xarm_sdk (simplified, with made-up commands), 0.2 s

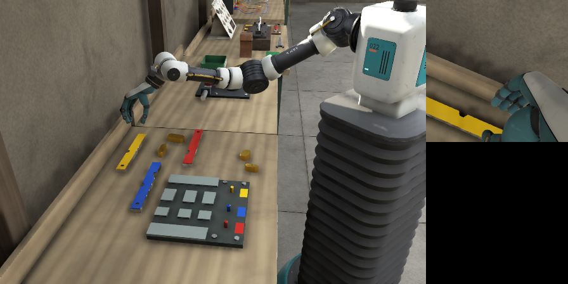R 577 -574 111, 24 26 -94, 71 -71 -1, 38, tips 15 21 124, 21 73 125, 4 75 125, -12 77 122, -27 79 109. Base. Camera 1086 571 723, -51 -70 -50, -80 60 -1
arm.set_servo_cartesian([576.9, -574.5, 110.8, -179.5, -20.7, 44.9])
arm.set_gripper_position(335)
arm.move_thumb(15.2, 21.5, 123.9)
arm.move_index(20.9, 73.4, 125.1)
arm.move_middle(4.1, 75.3, 125.2)
arm.move_ring(-12.4, 77.1, 121.8)
arm.move_little(-27.2, 79.0, 108.7)
base.move(0.0, 0.0, 0.0)

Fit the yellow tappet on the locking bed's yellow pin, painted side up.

arm.set_servo_cartesian([586.4, -568.5, 102.1, -179.9, -15.5, 45.0])
arm.set_gripper_position(392)
arm.move_thumb(15.2, 16.8, 124.1)
arm.move_index(20.9, 76.5, 124.9)
arm.move_middle(4.1, 76.2, 124.9)
arm.move_ring(-12.5, 76.5, 121.8)
arm.move_little(-27.2, 78.9, 109.6)
base.move(0.0, -0.1, 0.0)
